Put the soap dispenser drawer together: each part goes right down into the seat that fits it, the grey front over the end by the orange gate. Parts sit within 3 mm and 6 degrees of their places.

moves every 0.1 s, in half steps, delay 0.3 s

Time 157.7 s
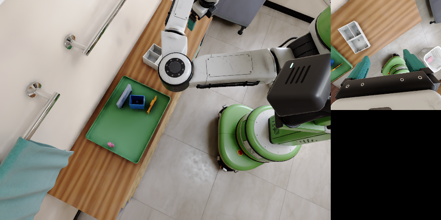C572 R547667406501598521573486566094e517625318

hold
B495502500
B482506500
B469510500
B463513500
B464512500
B473509500
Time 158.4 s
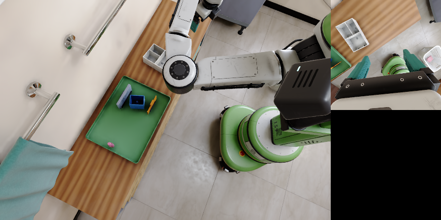C572 R553667403501598520573486566094e520625317

B487505500
hold
hold
hold
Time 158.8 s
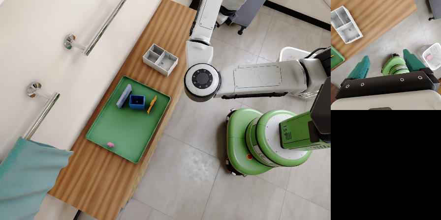C572 R566667397500598521573486566094e534625310

hold
R500500500
hold
hold
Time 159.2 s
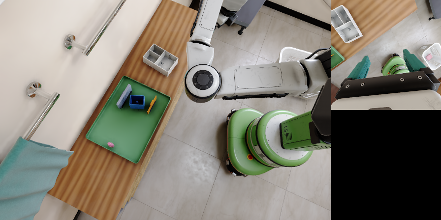C572 R566667397501598521573486566094e535625310

R493502495500498502485
R483506487501496504500
R469512476501492506500
R452518467502488508500
R436524454502482510500
R426528446503480514500
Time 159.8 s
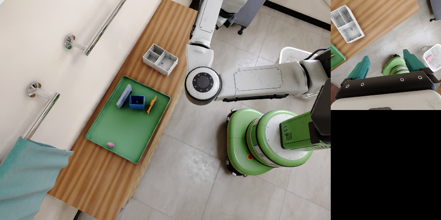C572 R563668395498598521572487568093e535625308

R421530441503478516500
R416530439501478516500
R416532439501478514500
R416532439503478514500
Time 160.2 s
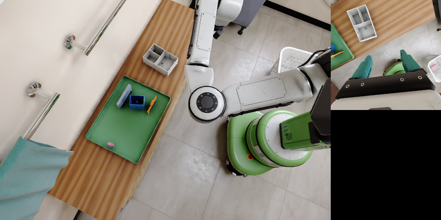C572 R549674385487597522564491577079e538628295

R418532437503478516500
R418530437501478516500e528504445
R418530439501478516500
R416530439503478516500
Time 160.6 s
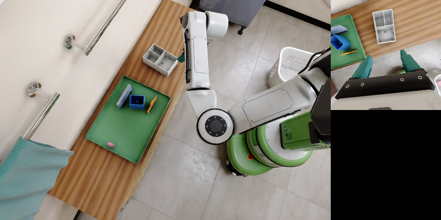C572 R531681372474594520551496586079e543631279

R418530437503478516500
R418530437503478516500
R418530437501478516500
R418530439501478514500
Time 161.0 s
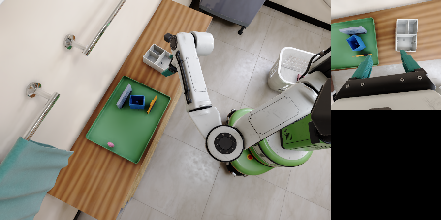C572 R513688359460590516536499593079e550633269

R418528439503478514500
R420530437503478516500
R423534440503478516500
R430538447503480514500
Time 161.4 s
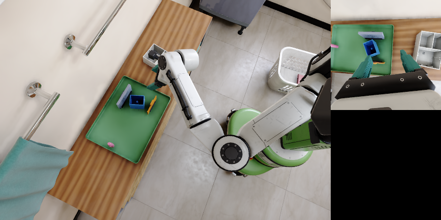C572 R495694345449585510521501598079e555636263

R451546461502486510500
R473552479501492506500
R490542492
R498528498
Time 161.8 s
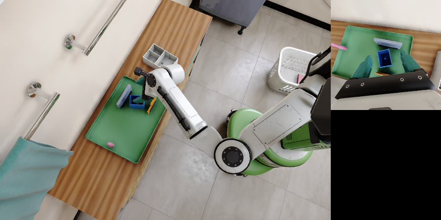C572 R479702333439579503505500600079e558641261

R500512500
R500504502
hold
hold
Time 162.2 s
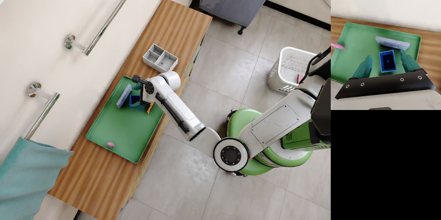C572 R477710331438578502503500600079e559646263

hold
hold
R502498500
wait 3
R500506500498500500495
R502516500
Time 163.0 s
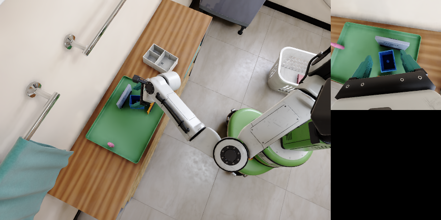C572 R477710331438578502503500600079e560646263

R502528502500500500500
R502536500
R500532500
R500522500500500500495
hold
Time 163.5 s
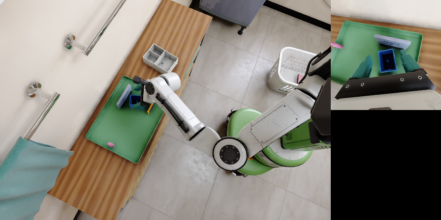C572 R477714331438578502503500600079e560648264

hold
hold
R500500500500500500495
hold
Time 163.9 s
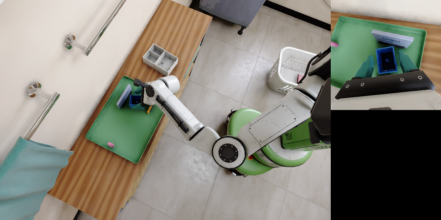C572 R477719331438578502503500600069e560650265

R500500500500500500495
hold
R500498500500500500495
hold
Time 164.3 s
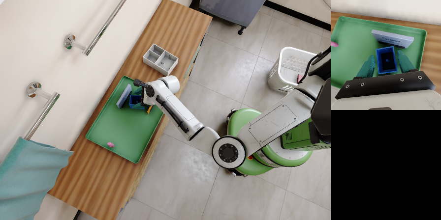C572 R477719331438578502503500600064e560650265

R500498500500500500495
hold
R502500500500500500495
hold
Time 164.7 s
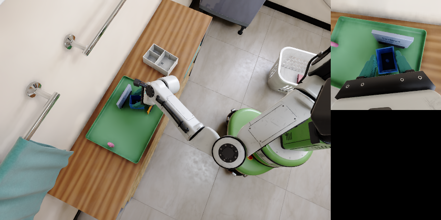C572 R477719331438578502503500600054e560650265

R500500500500500500495
R500500500500500500504
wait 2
R500490500
R500476500
R500452502
R503436505500502500500
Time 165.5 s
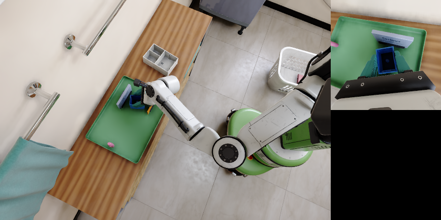C572 R477719331438578502503500600049e560650265

R507430523500506500500
R512436549500512500500
R518456580500518500500
R524476599500524500500
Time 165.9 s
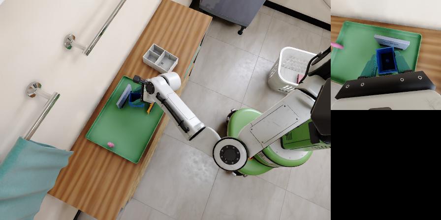C572 R477710332438578502504500600049e559646263

R528490609500526500500
R529492611500528500500
R531492612500528500500
R530492610500528500500
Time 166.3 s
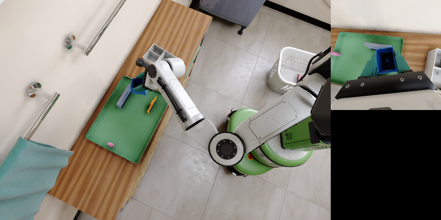C572 R481700347439578510516500599049e554641267

R530492610502526500500
R528492609502526500500
R526496599500524500500
R523502583500520502500
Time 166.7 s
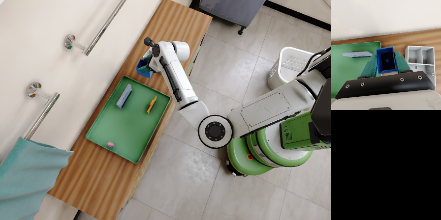C572 R488699371442579522536501593049e547640279

R515518556502514502500
R510532531500508500500
R505532513500504500500
R501520504
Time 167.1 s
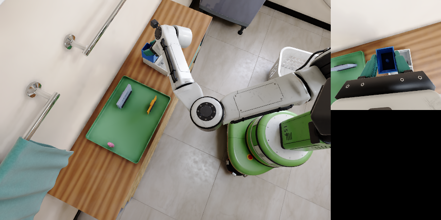C572 R493698392447578532552500586049e542640293

R500508498
R502502498
hold
hold
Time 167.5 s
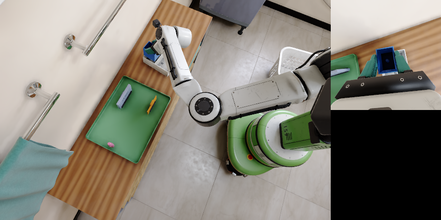C572 R494704396448578534555500584049e542643296

R500504500
R500508500
R500510500
R500510498
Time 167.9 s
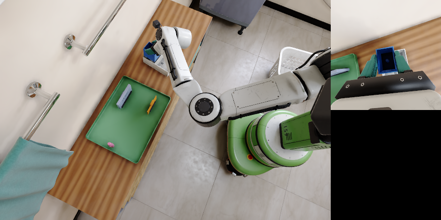C572 R494705396448578534555500584049e542643296

R500510498
R500508500
R500504500
hold
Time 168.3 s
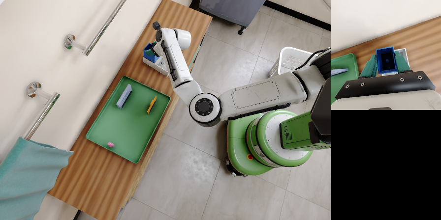C572 R494707396448578534555500584049e543644296

hold
R500506500
R500514500
R500526502
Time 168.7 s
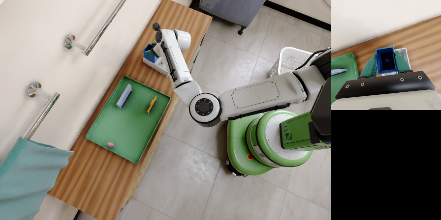C572 R494708396448578534555500584049e543645296

R502534500
R502536500
R500532500
R500524500
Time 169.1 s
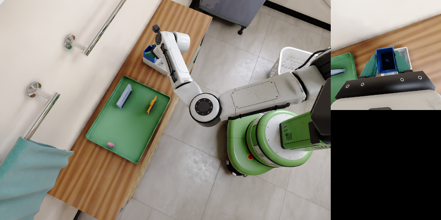C572 R494712396448578534555500584049e543647297

R500516500
hold
hold
R502502500500500500515
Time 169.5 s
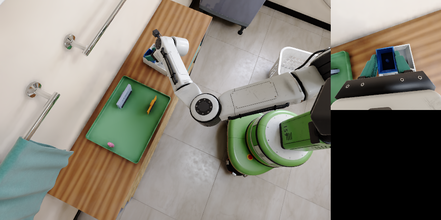C572 R494719396448578534555500584049e545650298

hold
hold
hold
hold
hold
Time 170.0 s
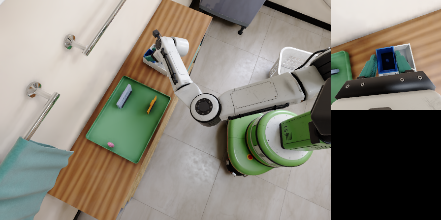C572 R494719395448578534555500584057e545650298

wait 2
R500490500
R500478500
R497458496
R496444489500498500495
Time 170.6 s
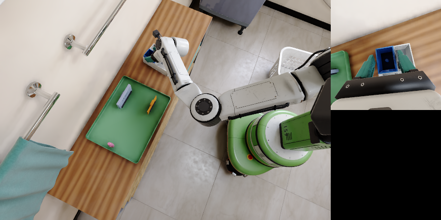C572 R494719396448578534555500584064e545651298

R487444464500494500500
R478454441500492500500
R467470419500488502500
R463484408500486502495
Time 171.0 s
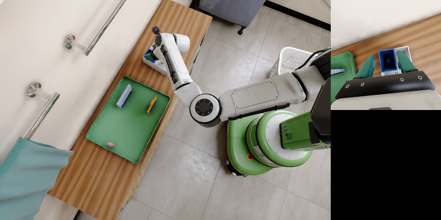C572 R494711395448578534554500584064e544647296

R461492400500486502500
R461494400500486502495
R463494399500484502500
R463494399500484502495e530498445
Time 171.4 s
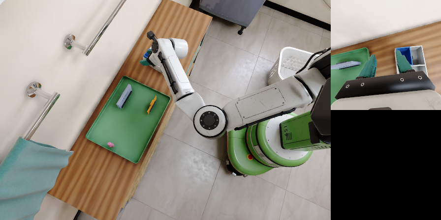C572 R487704379444578529547500588054e546642284

R461492400500486502500e530496447
R461494400500486502497
R461494400500484502500
R461494400500484502500
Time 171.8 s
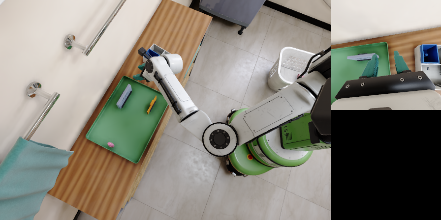C572 R479703357440577523537501593044e552641271

R461492398500484502500
R463492397500486502500
R463492399500486502500
R463492399500486502500
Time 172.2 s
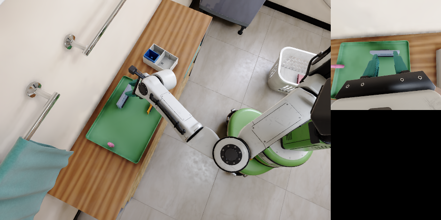C572 R471702335437576517527501596041e557639261

R461492400500484502500
R463492399500484502500
R463494399500486502500
R464494401500486502500
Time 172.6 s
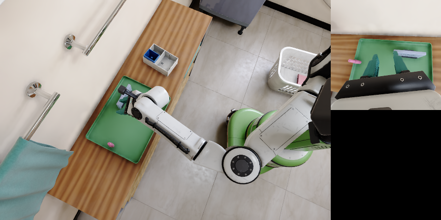C572 R463700313434575510516500599041e562637254

R465498407500486502500
R469506418500488502500
R480526441500490500500
R489540466500494500500
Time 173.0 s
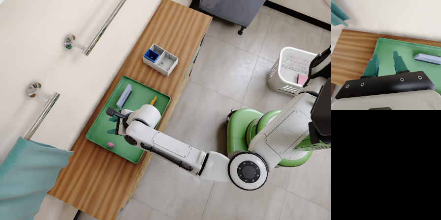C572 R455699292433574503505500600041e564635251

R495538487
R499526496
R500514500
hold
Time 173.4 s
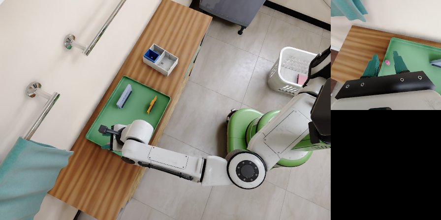C572 R450704279433574499498500600041e564638253

hold
hold
R500506500500500500495
R500514500
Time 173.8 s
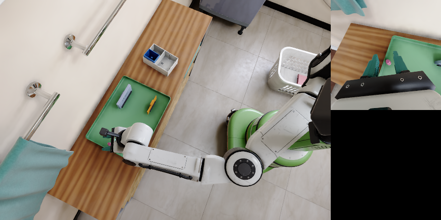C572 R449708278432574499498500600041e564640254

R500526502
R500534502498500502500
R500530500498500502495
R500518500
R500508500
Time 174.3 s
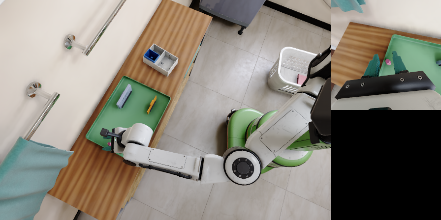C572 R449711278433574499498500600036e564642255

hold
hold
R500500500500500500495
hold
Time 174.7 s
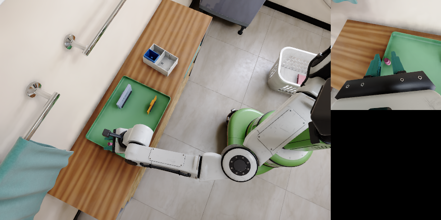C572 R449715278432573498498500600031e564644256

R500498502500500500495
hold
R500498500500500500495
hold
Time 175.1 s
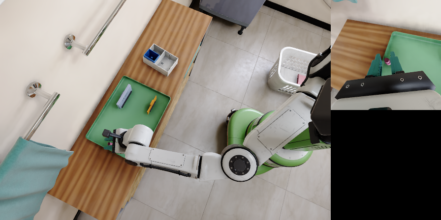C572 R449716278432573498498500600026e564644257

R500500500500500500495
hold
R502500500500500500496
hold
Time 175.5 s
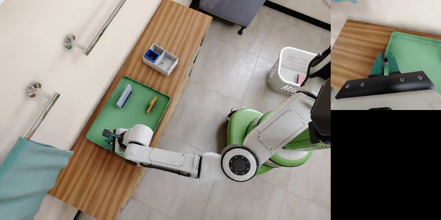C572 R449715278432573498498500600016e564644257

R502500500500500500497
R500500500500500500497
R500500500500500500497
R500500500500500498504
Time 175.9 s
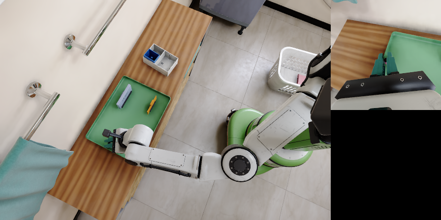C572 R449715278432573498498500600012e564644256

hold
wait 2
R500490500
R500476500
R500452500
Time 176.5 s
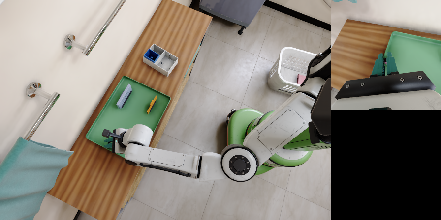C572 R449715278432573498498500600012e564644257

R503436505
R509430523500502500500
R518436547500504500500
R527456572500506500500
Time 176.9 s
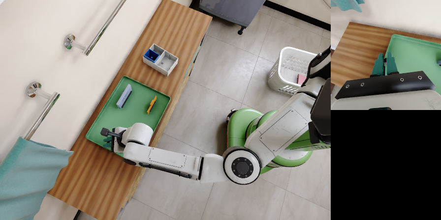C572 R449709278432573498498501600012e564642255

R533478593500508500500e498488498
R538490605502510500500e489496508
R540492606502510500500
R539494604500510500500
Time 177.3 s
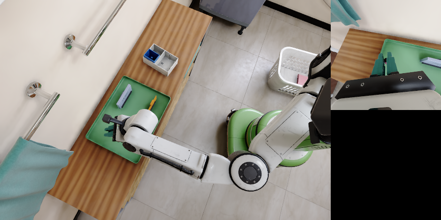C572 R454697290432573501501500600012e565636251

R540496606500510500500
R540494606500510500500
R539492604500510498500
R539492604500510498500
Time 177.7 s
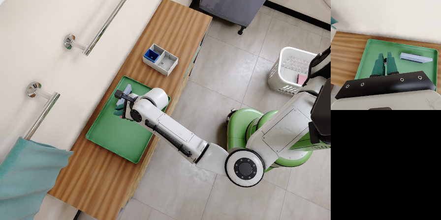C572 R462696312432573506509500600012e563636253

R539494604500510500500
R539494604500510500500
R540492606500510500500
R540492606500510500500
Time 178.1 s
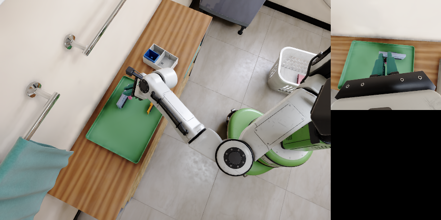C572 R471695335433574511516500599011e557637260

R539494604500510500500
R541494604500510500500
R541494604500508500500
R539492604500510500500
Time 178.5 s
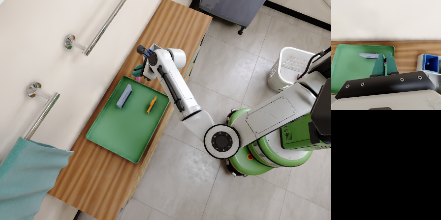C572 R479693357434574515523500597011e550638271

R539492602500510500500
R535496593502508500500
R530504580500508500500
R521520555
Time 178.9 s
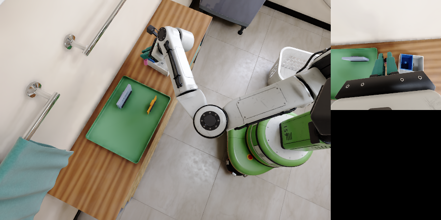C572 R488692380435574520530500595011e544640285

R512532530
R506532511502502500500
R503520504
R500510500
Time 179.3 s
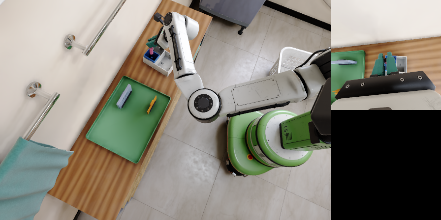C572 R493695395436574523534500594011e541641298

hold
hold
hold
R500506500
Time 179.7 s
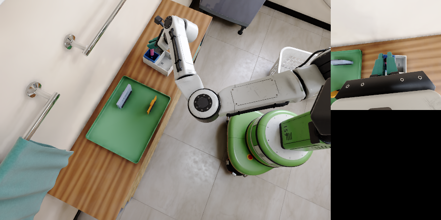C572 R494699396437574524535500594011e542644300

R500514500
R500524500500500502500
R500528498
R500526498
R500518500
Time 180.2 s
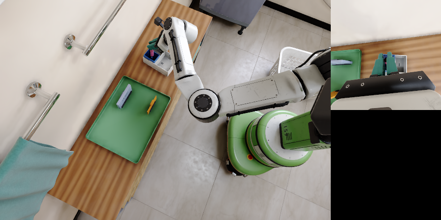C572 R493701396437574524535500594011e542645300

R500512500
R500510500
hold
hold
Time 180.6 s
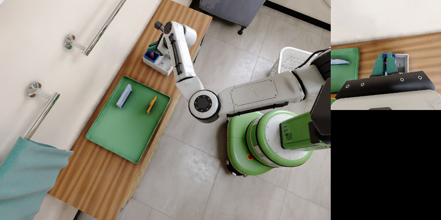C572 R493706395436573524535500594011e543647300

hold
R500506500
R500516500
R502528500
R502534500
